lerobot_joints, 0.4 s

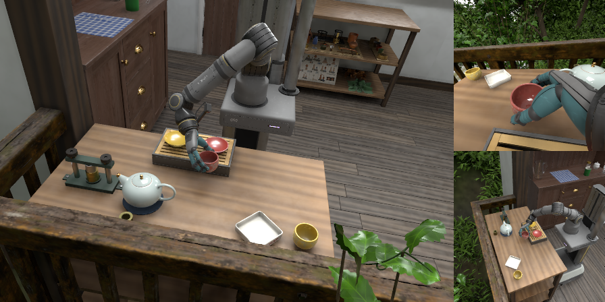R joints -10 50 -51 116 -68 -82 104, 486 -81 87, 16 75 -64, 98 -20 0, 60, tips 13 0 105, 17 73 105, 3 73 105. Torso joints 473. Base. Camera 1304 36 768, -79 -7 -61, -15 98 9
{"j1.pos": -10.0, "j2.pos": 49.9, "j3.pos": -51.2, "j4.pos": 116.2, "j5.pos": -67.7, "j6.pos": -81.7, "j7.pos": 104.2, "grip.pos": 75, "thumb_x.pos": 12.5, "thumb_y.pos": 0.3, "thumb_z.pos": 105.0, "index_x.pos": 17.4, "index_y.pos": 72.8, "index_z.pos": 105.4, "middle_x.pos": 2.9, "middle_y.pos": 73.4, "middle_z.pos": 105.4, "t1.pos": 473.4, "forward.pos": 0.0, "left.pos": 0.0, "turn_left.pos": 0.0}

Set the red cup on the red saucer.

{"j1.pos": -11.1, "j2.pos": 41.1, "j3.pos": -60.6, "j4.pos": 127.0, "j5.pos": -83.6, "j6.pos": -91.1, "j7.pos": 96.3, "grip.pos": 56, "thumb_x.pos": 13.2, "thumb_y.pos": 12.1, "thumb_z.pos": 105.7, "index_x.pos": 16.9, "index_y.pos": 64.3, "index_z.pos": 105.3, "middle_x.pos": 3.3, "middle_y.pos": 68.9, "middle_z.pos": 105.1, "t1.pos": 473.5, "forward.pos": 0.0, "left.pos": 0.2, "turn_left.pos": 0.0}
